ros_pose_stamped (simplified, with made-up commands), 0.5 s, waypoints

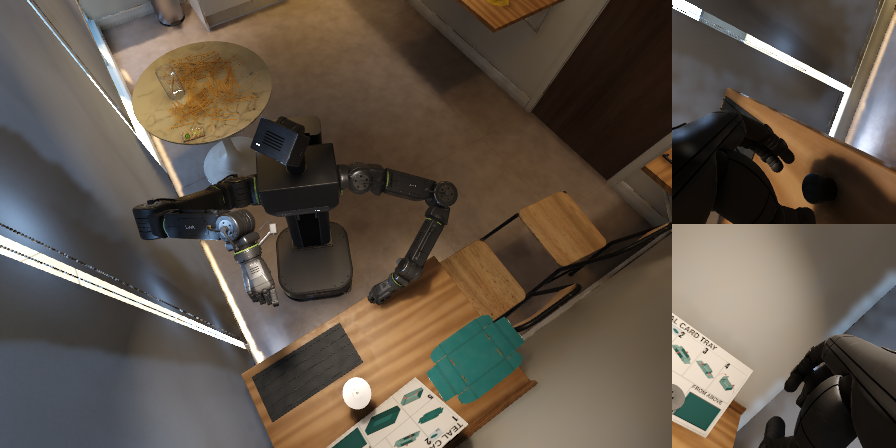R 501 -81 1363, 41 13 -90, 86 27 43, 15, tips 14 20 90, 14 59 92, 5 37 62, -8 34 55, -18 33 50. L 435 253 870, 34 1 -94, -5 100 0, 40, tips 13 -13 104, 20 -65 105, 6 -66 105, -8 -34 55, -18 -33 50. Base. Camera 714 48 2205, -42 5 -91, 13 99 0
right_pose: {position: {x: 0.5007, y: -0.0807, z: 1.3634}, orientation: {x: 0.579, y: 0.786, z: 0.177, w: 0.128}}
right_gripper: {position: 0.0147}
right_thumb: {thumb_x: 0.0141, thumb_y: 0.0203, thumb_z: 0.0904}
right_index: {index_x: 0.0140, index_y: 0.0588, index_z: 0.0917}
right_middle: {middle_x: 0.0055, middle_y: 0.0365, middle_z: 0.0620}
right_ring: {ring_x: -0.0083, ring_y: 0.0335, ring_z: 0.0552}
right_little: {little_x: -0.0176, little_y: 0.0328, little_z: 0.0500}
left_pose: {position: {x: 0.4353, y: 0.2530, z: 0.8700}, orientation: {x: -0.024, y: 0.985, z: 0.002, w: 0.172}}
left_gripper: {position: 0.0401}
left_thumb: {thumb_x: 0.0128, thumb_y: -0.0129, thumb_z: 0.1043}
left_index: {index_x: 0.0198, index_y: -0.0652, index_z: 0.1054}
left_middle: {middle_x: 0.0056, middle_y: -0.0659, middle_z: 0.1049}
left_ring: {ring_x: -0.0083, ring_y: -0.0339, ring_z: 0.0553}
left_little: {little_x: -0.0181, little_y: -0.0328, little_z: 0.0500}
base: {forward: 0.0000, left: 0.0000, turn_left: 0.000}

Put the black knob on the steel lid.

right_pose: {position: {x: 0.5006, y: -0.0806, z: 1.3634}, orientation: {x: 0.579, y: 0.786, z: 0.177, w: 0.128}}
right_gripper: {position: 0.0151}
right_thumb: {thumb_x: 0.0142, thumb_y: 0.0203, thumb_z: 0.0904}
right_index: {index_x: 0.0137, index_y: 0.0582, index_z: 0.0916}
right_middle: {middle_x: 0.0055, middle_y: 0.0366, middle_z: 0.0621}
right_little: {little_x: -0.0179, little_y: 0.0335, little_z: 0.0495}
left_pose: {position: {x: 0.4392, y: 0.2538, z: 0.8426}, orientation: {x: -0.024, y: 0.985, z: 0.003, w: 0.173}}
left_gripper: {position: 0.0404}
left_thumb: {thumb_x: 0.0129, thumb_y: -0.0126, thumb_z: 0.1044}
left_index: {index_x: 0.0198, index_y: -0.0654, index_z: 0.1054}
left_middle: {middle_x: 0.0055, middle_y: -0.0660, middle_z: 0.1050}
left_ring: {ring_x: -0.0083, ring_y: -0.0338, ring_z: 0.0554}
left_little: {little_x: -0.0179, little_y: -0.0328, little_z: 0.0501}
base: {forward: 0.0000, left: -0.0001, turn_left: 0.000}
